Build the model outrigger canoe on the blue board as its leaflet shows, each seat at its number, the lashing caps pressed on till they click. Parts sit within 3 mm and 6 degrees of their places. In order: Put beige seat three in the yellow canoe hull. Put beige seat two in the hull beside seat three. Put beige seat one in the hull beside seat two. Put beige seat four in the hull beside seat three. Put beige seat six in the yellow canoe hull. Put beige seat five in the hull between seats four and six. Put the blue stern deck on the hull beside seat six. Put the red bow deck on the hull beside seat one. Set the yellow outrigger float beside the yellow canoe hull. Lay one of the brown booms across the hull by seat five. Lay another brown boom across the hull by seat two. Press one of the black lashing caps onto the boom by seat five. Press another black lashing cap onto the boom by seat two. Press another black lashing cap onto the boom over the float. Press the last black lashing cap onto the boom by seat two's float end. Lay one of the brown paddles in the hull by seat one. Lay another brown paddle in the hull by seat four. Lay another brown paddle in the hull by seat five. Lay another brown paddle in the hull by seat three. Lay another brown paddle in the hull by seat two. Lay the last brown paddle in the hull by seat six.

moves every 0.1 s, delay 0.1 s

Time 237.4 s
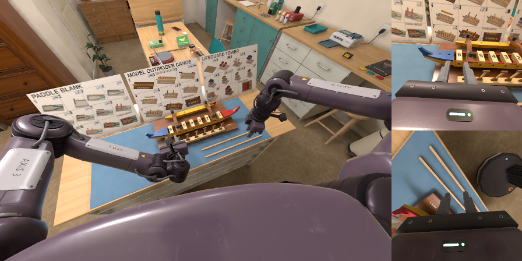C557 R567642338500600500484500401030e617549289 L468638329473547584595501530030e409568288

L466503487486507496500
L474502489488505496500
L481501492492503498500
L487501495494503499500
L489501496495503499500
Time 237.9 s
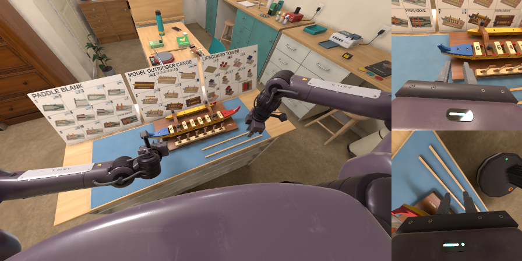C557 R568642339500600500484500401030e618550290 L454638325485566573598500520030e381576254

L488501495495503499500
L489499496495503499500
L487500495495502499500
L487500495495502499500
L487501495495502499500
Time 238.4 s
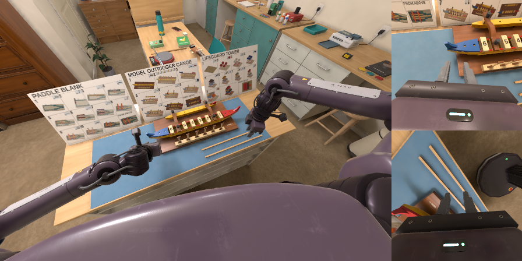C557 R568642339500600500484500401030e617550290 L448639322489573567599500515030e381587236

L487501496494502499500
L486501495493502499500e511517495
L480502492491503499500e506508504
L475502490488505500500e498496511
L473502489486506500500e491485514
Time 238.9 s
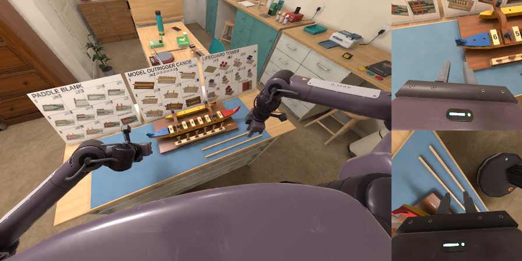C557 R568642339500600500484500401030e617549290 L439640319495582557600500509030e384594229

L472501489486506499500e487477512
L468501487484506500500e483472510
L461501484482507501500e483466510
L457501482480508501500e484463509
L457500482481508500500e487462508
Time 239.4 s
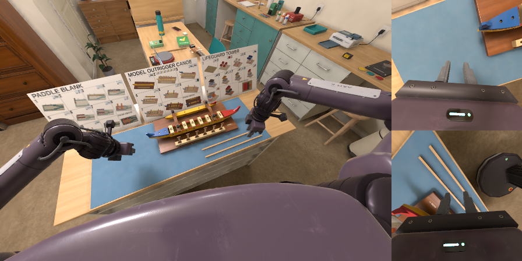C557 R568642339500600500484500401030e618549290 L419641311500597526600501495030e375576235

L459499484484507501500e489463506
L460500485486506502500e492466507
L464501487489505501500e495473505
L470502489492503501500e498484504
L482502492495502501500e500493505
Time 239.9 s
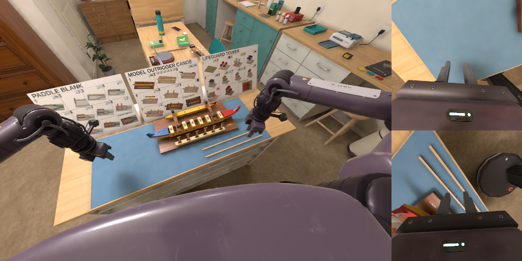C557 R568642339500600500484500401030e618550289 L400641304501600503599500485030e371562236

L494500496
L499499499
hold
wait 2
L501500499
L502500499
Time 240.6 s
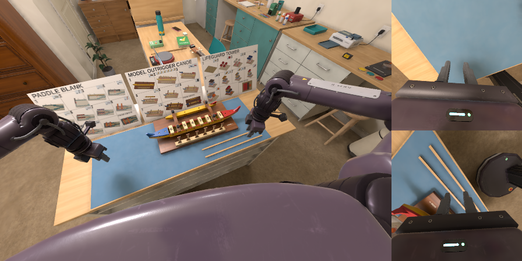C557 R568642339500600500484500401030e618550289 L397642303500600500599500484030e371560236

hold
hold
hold
hold
hold
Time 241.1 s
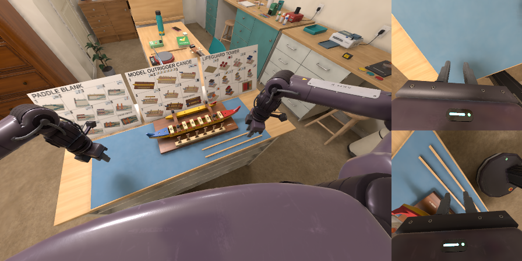C557 R568642339500600500484500401030e618550289 L398642303500600500599500484030e371560236

hold
hold
hold
hold
hold
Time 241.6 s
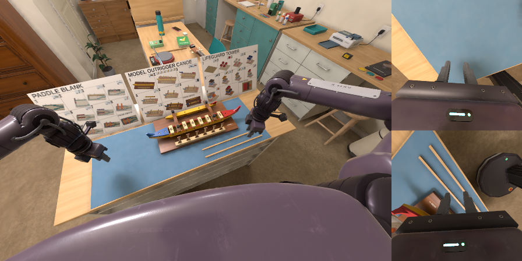C557 R568642339500600500484500401030e618550289 L397642303500600500599500484030e371560236

done
